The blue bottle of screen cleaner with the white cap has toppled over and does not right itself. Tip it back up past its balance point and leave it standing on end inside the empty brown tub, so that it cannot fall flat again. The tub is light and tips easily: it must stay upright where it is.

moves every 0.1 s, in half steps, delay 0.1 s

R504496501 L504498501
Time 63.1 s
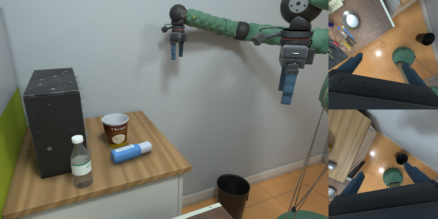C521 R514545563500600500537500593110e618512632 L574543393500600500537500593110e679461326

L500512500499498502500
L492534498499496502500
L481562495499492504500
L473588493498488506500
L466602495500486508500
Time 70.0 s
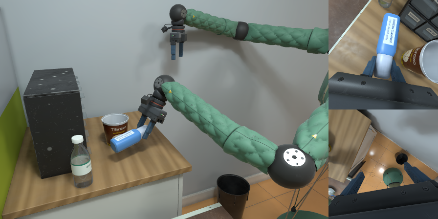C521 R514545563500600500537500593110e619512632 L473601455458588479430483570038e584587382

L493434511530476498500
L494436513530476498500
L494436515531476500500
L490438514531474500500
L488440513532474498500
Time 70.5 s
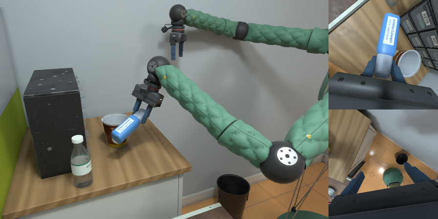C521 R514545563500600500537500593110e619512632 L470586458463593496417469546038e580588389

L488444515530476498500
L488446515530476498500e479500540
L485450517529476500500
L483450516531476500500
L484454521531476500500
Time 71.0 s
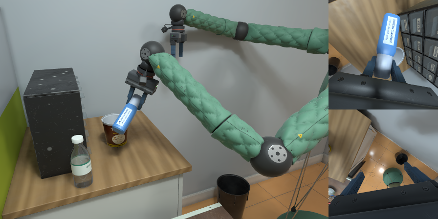C521 R514545563500600500537500593110e619512632 L466574462464592514409462517038e577589397

L483454518532474498500
L480458520532474498500
L478460519532476498500
L478466521530476498500
L478468519532474498500
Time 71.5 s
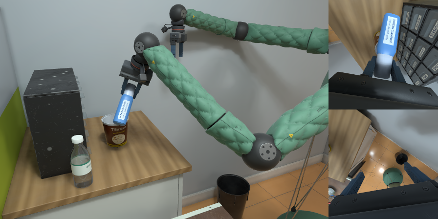C521 R514545563500600500537500593110e619512632 L460564467462587531408465486038e574591408

L478470521531474500500
L476472520529476500500
L474474520530476498500e490502543
L474478520532476498500
L474480520532474498500
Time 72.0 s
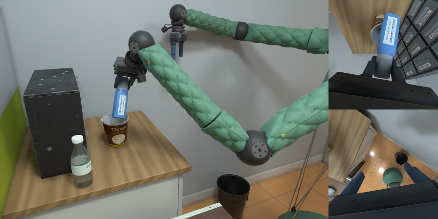C521 R514545563500600500537500593110e619512632 L452558472455577545413475457038e572593417

L474484520532474498500
L474484520531474500500
L474486520529476500500
L476488518527478499500
L479490515525480499500
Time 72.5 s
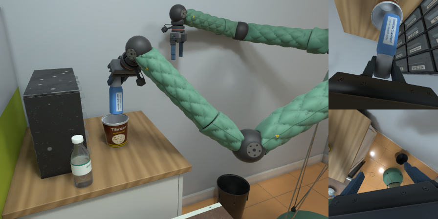C521 R514545563500600500537500593110e619512632 L445556477446564554425492434038e573597428

L484494512519484499500
L490494508515488500500
L497494505
hold
hold
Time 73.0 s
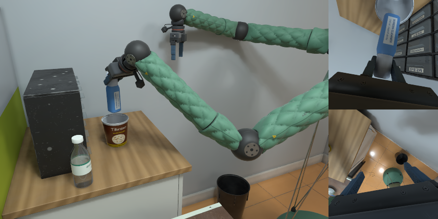C521 R514545563500600500537500593110e619512632 L442556479441559556431500428038e574599433

hold
hold
hold
L503494503
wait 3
L504516501
L506540500501500498500
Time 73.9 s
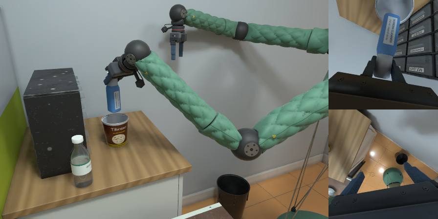C521 R514545563500600500537500593110e619512632 L442556479441559556431500428038e574600433

L506568502e519528499
L504578501e521530497
L502588501
L504584501
L504578501
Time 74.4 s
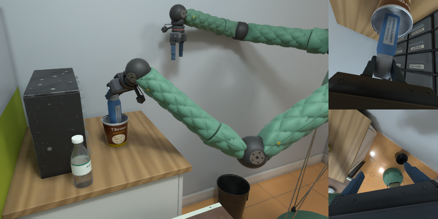C521 R514545563500600500537500593110e619512632 L442575479442559556431501428038e581610432

L506568502
L504550501
L504538501
L502522501
L504514501
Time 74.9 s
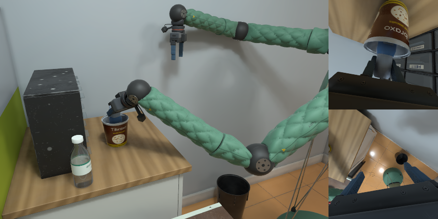C521 R514545563500600500537500593110e619512632 L442591479442559556431500428038e586615432

L504504501
hold
hold
L502496501498500499518
hold
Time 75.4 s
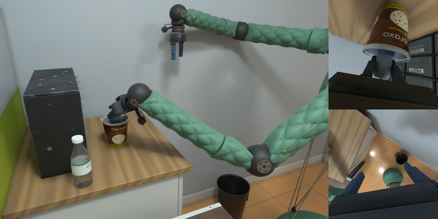C521 R514545563500600500537500593110e618512632 L442593479442559556431500428038e586616432

L502496501500500500500
hold
hold
hold
L507488498
L513476491e492490492
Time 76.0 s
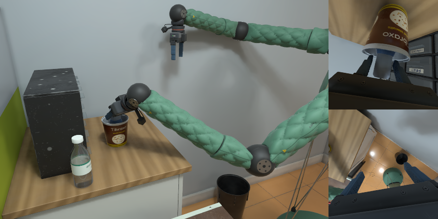C521 R514545563500600500537500593110e618512632 L442592479442560556431500428056e586616432

L524460482
L534444472
L542434466
L544430460
L546434459500500500540
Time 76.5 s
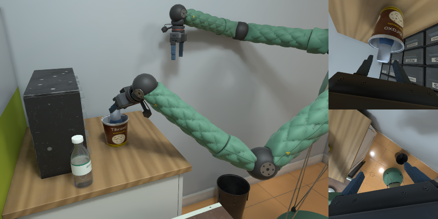C521 R514545563500600500537500593110e619512632 L450579471442559556431500428056e587615425

L548440459500500500540
L548444459500500500540
L543452462500500500540e499492473
L532466473500500500529
hold
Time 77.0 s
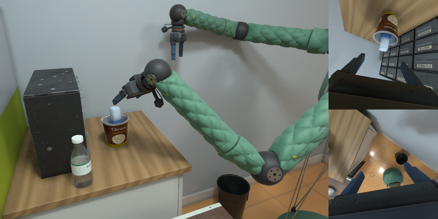C521 R514545563500600500537500593110e619512632 L460567461441559555431500427110e589615418

L506492500
hold
hold
hold
hold
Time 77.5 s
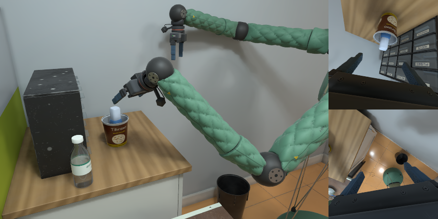C521 R514545563500600500537500593110e618512632 L461567461442559555431500427110e589615418

hold
hold
hold
hold
hold
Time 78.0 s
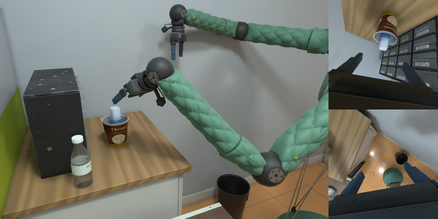C521 R514545563500600500537500593110e618512632 L461567461442559555431500427110e589615418

done
